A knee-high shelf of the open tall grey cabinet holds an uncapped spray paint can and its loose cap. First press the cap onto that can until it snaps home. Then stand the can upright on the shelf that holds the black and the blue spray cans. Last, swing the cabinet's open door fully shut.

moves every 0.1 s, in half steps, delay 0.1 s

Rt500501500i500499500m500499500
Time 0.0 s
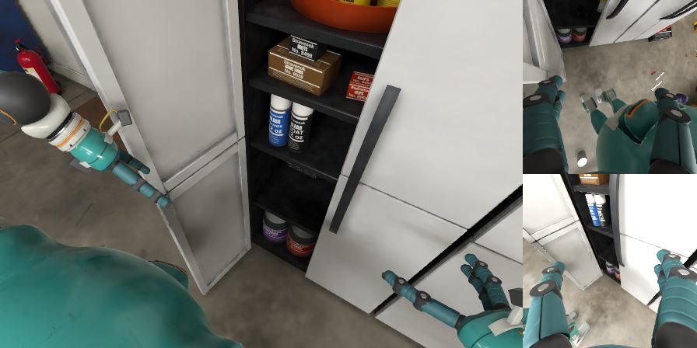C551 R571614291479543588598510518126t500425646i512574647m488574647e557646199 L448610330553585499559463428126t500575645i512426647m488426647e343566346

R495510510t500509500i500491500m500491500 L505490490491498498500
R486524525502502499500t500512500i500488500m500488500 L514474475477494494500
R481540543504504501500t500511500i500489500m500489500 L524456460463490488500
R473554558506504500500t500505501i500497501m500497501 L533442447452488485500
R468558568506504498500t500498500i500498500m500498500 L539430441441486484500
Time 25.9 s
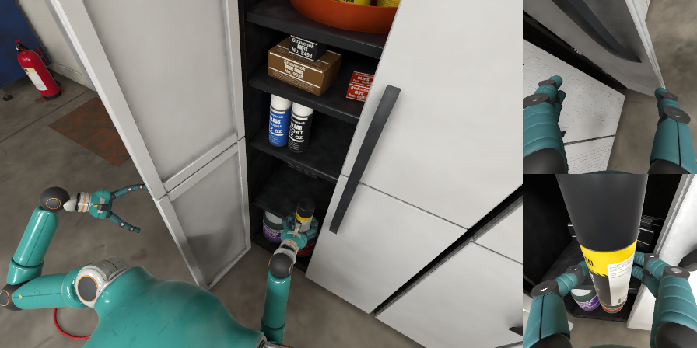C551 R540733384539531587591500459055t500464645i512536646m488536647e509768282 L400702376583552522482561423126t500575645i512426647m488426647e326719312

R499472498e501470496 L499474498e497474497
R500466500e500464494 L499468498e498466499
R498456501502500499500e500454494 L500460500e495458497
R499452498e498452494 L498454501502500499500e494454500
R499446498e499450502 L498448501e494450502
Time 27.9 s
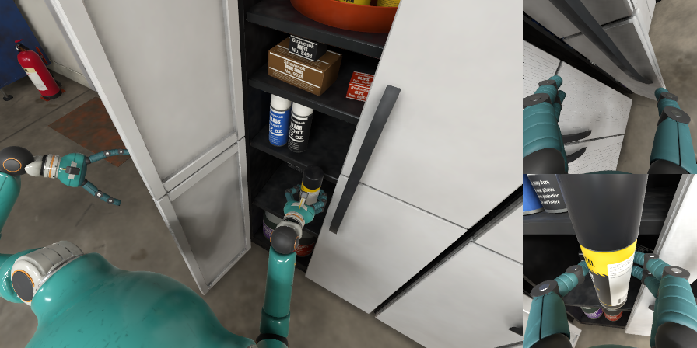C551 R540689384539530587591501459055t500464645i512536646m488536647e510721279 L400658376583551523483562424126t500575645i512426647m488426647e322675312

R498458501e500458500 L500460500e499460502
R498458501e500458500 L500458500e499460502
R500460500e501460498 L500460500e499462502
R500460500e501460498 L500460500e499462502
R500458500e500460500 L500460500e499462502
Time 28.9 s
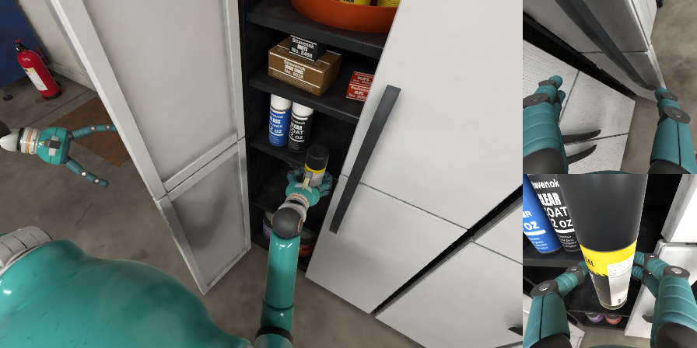C551 R540666384539530587591501459055t500464645i512536646m488536647e510698278 L400636376583551523483562424126t500575645i512426647m488426647e321653314

R500458500e499456498 L500460500e501462502
R500460500e501456496 L500460500e501462502
R500462500e500454492 L500462500e500462500
R499472498e498456486 L500470500e501464496
R499478498e499464488 L499480498e500472494
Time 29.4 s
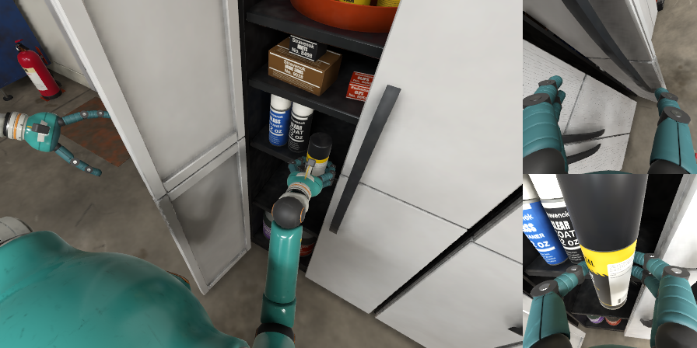C551 R540655384539530587591501459055t500464645i512536646m488536647e510686277 L400625376583551523483562424126t500575645i512426647m488426647e321643314

Re500478492 L499488498498500501500e501484498
R500498500498500501500 L500496500
R500498500
hold
hold
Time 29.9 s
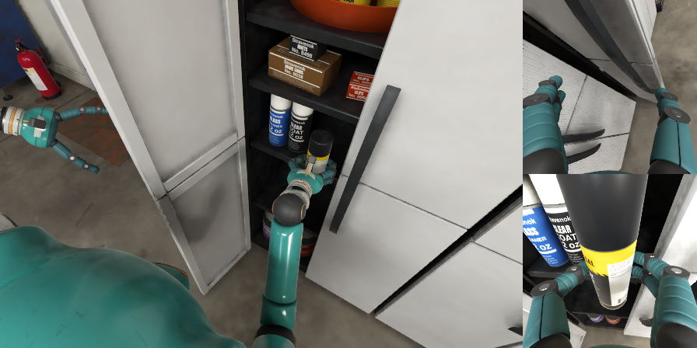C551 R540654384539532586591501459055t500464645i512536646m488536647e510681275 L400623376583551522482561423126t500575645i512426647m488426647e321639313

hold
R505496511 Lt500497500i500503500m500503500
R511494522502500501500 Lt500489500i500511500m500511500
R516494533 Lt500488500i500512500m500512500
R519496543 Lt500489500i500511500m500511500
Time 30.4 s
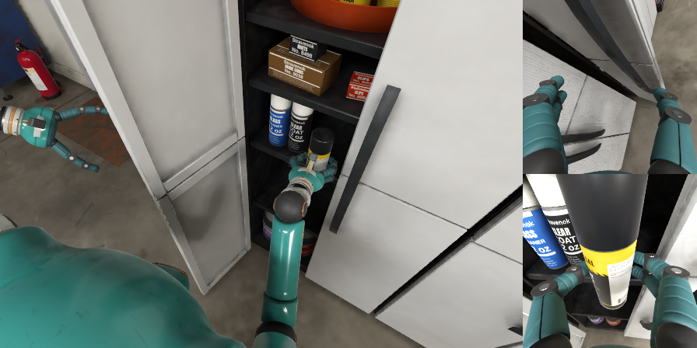C551 R541653386539531587591501459055t500464645i512536646m488536647e510680277 L400622376583551522482561423124t500571646i512430647m488430647e321639313

R524498553 Lt500492500i500511500m500511500
R527496559e525474543 Lt500494500i500510500m500510500
R525496559e527472542 Lt500495500i500504500m500504500
R524496555 Lt500495500i500504500m500504500
R522498548 Lt500502500
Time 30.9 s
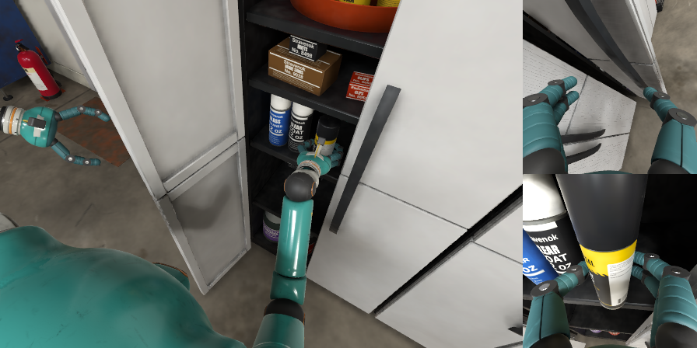C551 R548653401539531587591502458055t500464645i512536646m488536647e515674287 L400622376583551522482561423094t500557646i512446647m488446647e321639313

R517500539 Lt500493501i500511500m500511500
R512510526 Lt500497500i500501500m500501500
R506516513 Lt500491500i500505500m500505500
R501516504 Lt500500499i500496500m500496500
R500512500
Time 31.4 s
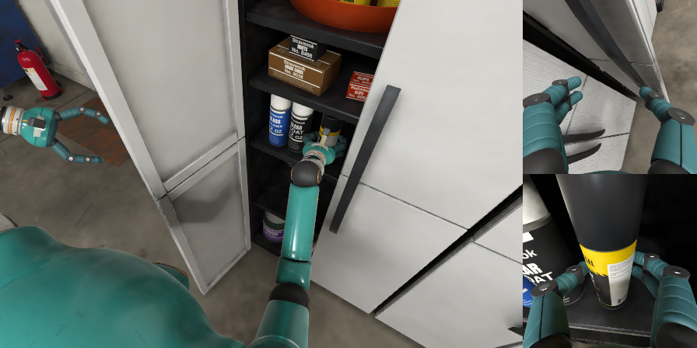C551 R552655410539531587591502458055t500464645i512536646m488536647e518670293 L400622376583551522482561423083t500551646i512452647m488452647e321639313

R500506500
hold
hold
R500500500500500500500
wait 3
Rt500515497i500488498m500487498 L509510508496502499500t500492500i500506500m500506500
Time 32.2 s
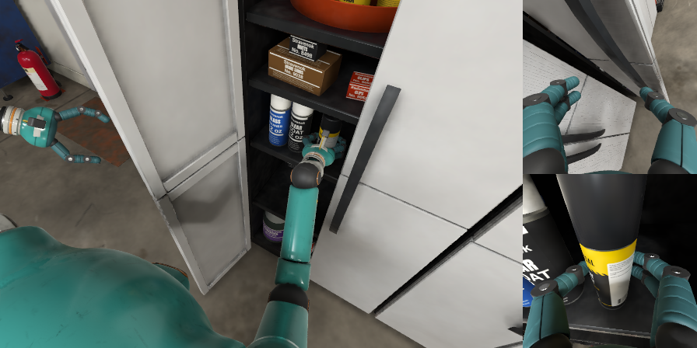C551 R552657410539530587591502459055t500464645i512536646m488536647e517670293 L400622376583551522482561423087t500552646i512449647m488449647e321639313

R499502498t500503500i500498500m500498500 L515520515493502498500t500486500i500511500m500511500
R500502500t500499500i500501500m500501500 L520524519491504498500i500511500m500511500
R500500500t500498500i500503500m500503500 L523524521489504499500t500493500i500511500m500511500
Rt500497500i500503500m500503500 L528528525487506498500t500497500i500512500m500512500
R499498498t500494500i500506500m500506500 L531534528484506496500t500494500i500512500m500512500
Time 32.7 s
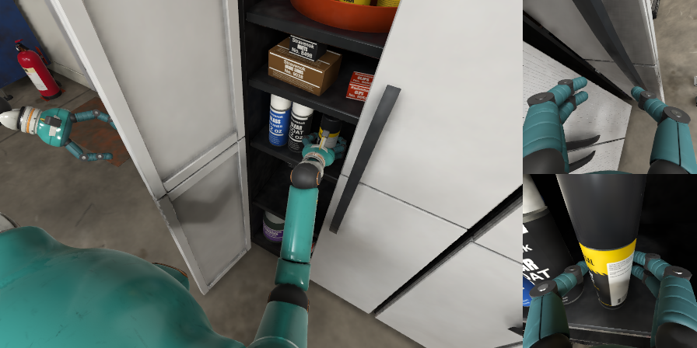C551 R552657410539530587591502459060t500461645i512538647m488539647e517670293 L405628380584552515481555419061t500539646i512462647m488462647e322638318

R493498483i500505500m500504500 L536532531483506499500t500489500i500512500m500512500
R484500465 L538530531483506499500t500488500i500512500m500512500
R476500445 L540530530481506499500t500488500i500506500m500506500
R470500432498500501500 L542530531482506501500t500494500i500505500m500505500
R461504424498498501500e477534442 L544524529482506503500t500499499i500502499m500502499
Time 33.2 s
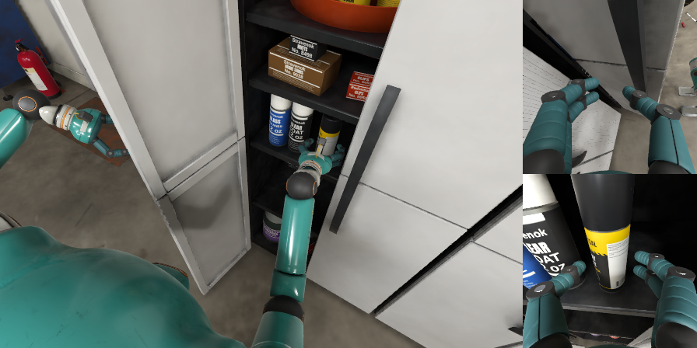C551 R548657401539531587591502459070t500456645i512543647m488543647e514674288 L416636389586551500476541412032t500526646i512477647m488477647e326636330

R455508417496498501500e477534436 L543518525481504506500t500496499i500505499m500505499
R460516412494498502500e476530432 L540516524481504506500t500498500i500501500m500501500
R468520409492496502500e479528427 L540514522481504506500
R482522407492498502500e487524425 L540510517483504507500
R497522405492500502500e492520423 L537504514483504507500
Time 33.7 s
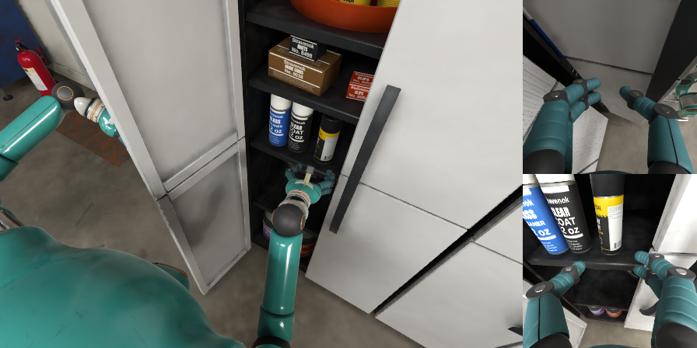C551 R538660380537535586592501461070t500456645i512543647m488543647e508683270 L426641395583554488470525408026t500523645i512479647m488479647e334632345

R517522408490502503500e501514425 L534502511483504507500
R533522411490504503500e509510429 L533502507485504506500
R543520425492506502500e515506437 L530502504488504508500
R550520434494508502500e517502445 L527500500490504507500
R547514445494508500500e517500458 L522498498492502507500
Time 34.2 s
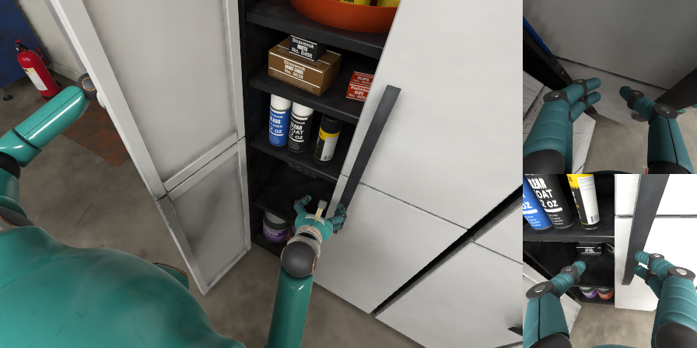C551 R545666354538542582591500458070t500456645i512543647m488543647e509687250 L436642397578557475465508407027t500523646i512479647m488479647e344630356

R541512455494508500500e515500466 L519500493493502504500
R534508465 L518498491493502504500
R526506474498504501500 L516498491493502504500
R515504485 L509498495
R503502497
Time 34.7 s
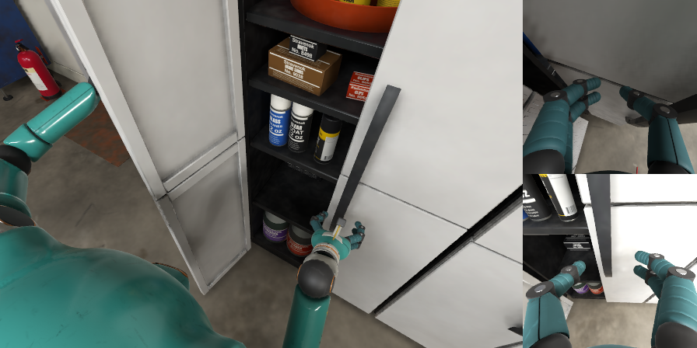C551 R554669344543545578588499453070t500456645i512543647m488543647e512686241 L441642395575558469463500407027t500523646i512479647m488479647e349630360

hold
hold
R500500500 L510500491e498496501
L518500482e498498499
L526500476e500502500
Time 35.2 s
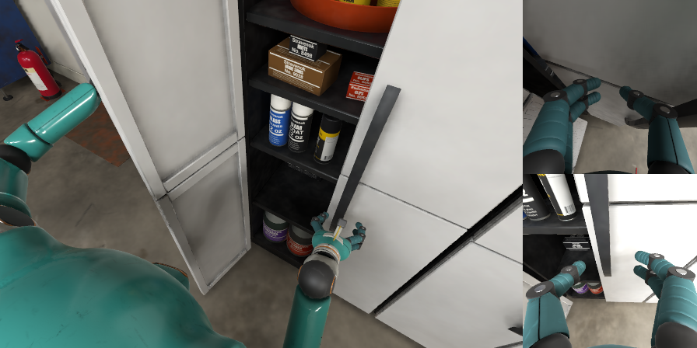C551 R554669344543545578588498453070t500456645i512543647m488543647e512686240 L442642394575558469463500407027t500523646i512479647m488479647e349630360

L531500472501498498500
L536500467501490498500
L539498464500484500500
L548500457500478500500
L554500455500472500500
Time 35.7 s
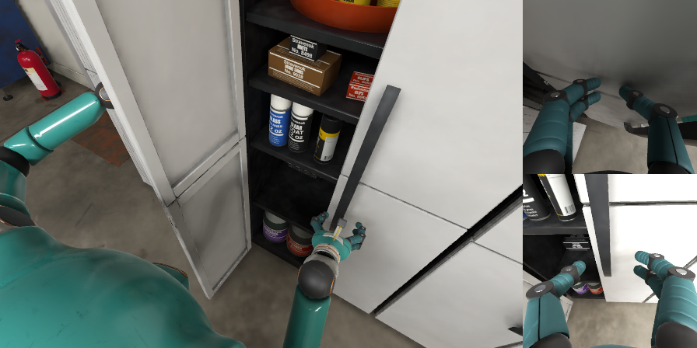C551 R554669344543545578588498453070t500456645i512543647m488543647e512687240 L452642385578558476471500404026t500522645i512479647m488479647e348630359

L562500457500470500500
L569500459502468499500
L575498466502466499500
L577498471499466498500
L581498479499466498500
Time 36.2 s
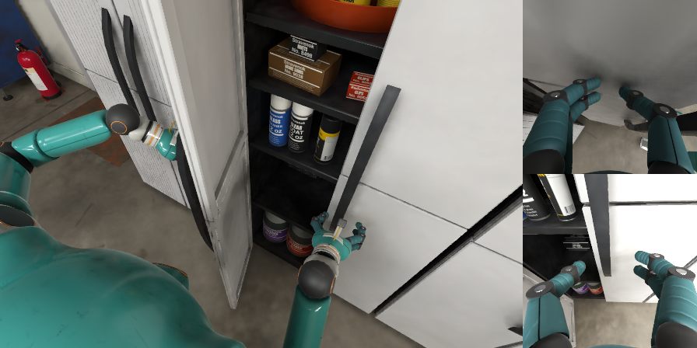C551 R554669344543545578588498453070t500456645i512543647m488543647e512687240 L470642375581558500499501400026t500522645i512479647m488479647e351629362

L583500484500466500500
L586498494502466499500
L584498503502464499500
L584498509502464499500
L579498515502466499500
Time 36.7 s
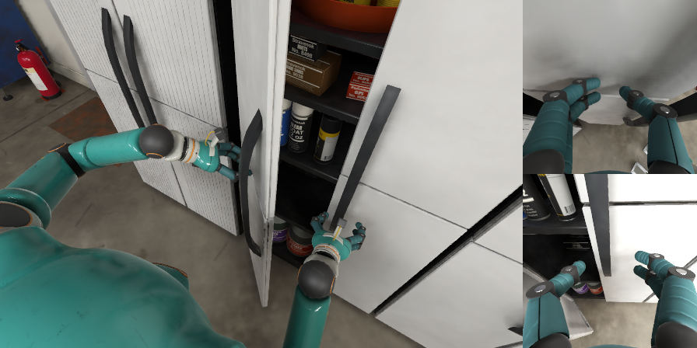C551 R554669344543545578588498453070t500456645i512543647m488543647e512687240 L492642373578558525530500405027t500522646i512479647m488479647e377638370

L574498518502468499500e605508503
L569500522500470500500e596500499
L562500526500472500500e584498496
L556500529502474499500e575496493
L550498529502476499500e564492492
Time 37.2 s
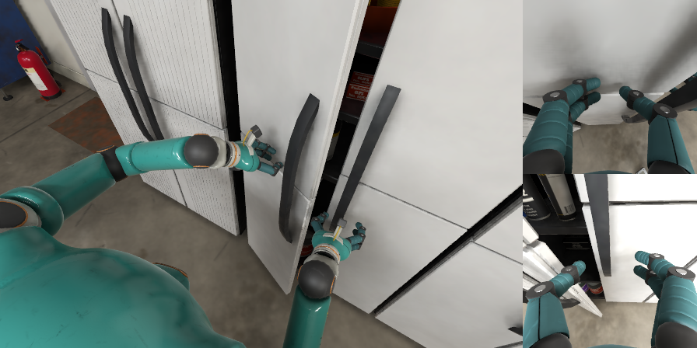C551 R554669344543545578588498453070t500456645i512543647m488543647e512686240 L511642379568558545556500417027t500522646i512479647m488479647e405641371

L544498529502480499500
L537500529500482500500
L533500528500482500500
L528500525502484499500
L524500524502488499500
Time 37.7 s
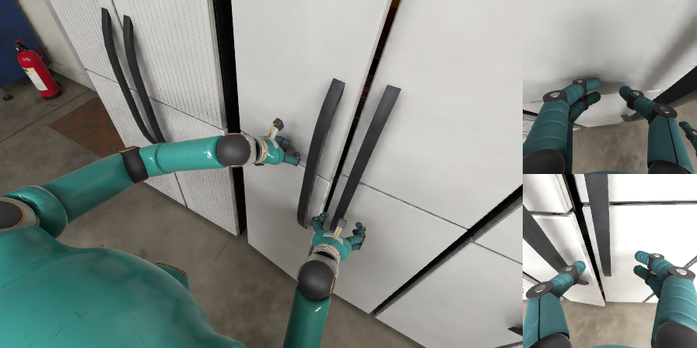C551 R554669344543545578588498453070t500456645i512543647m488543647e512686240 L522641387558558557570500429027t500522646i512479647m488479647e420639368

L521500521500490500500
L516500518500490500500
L512500513500492500500
L509500510500494500500
L506498507
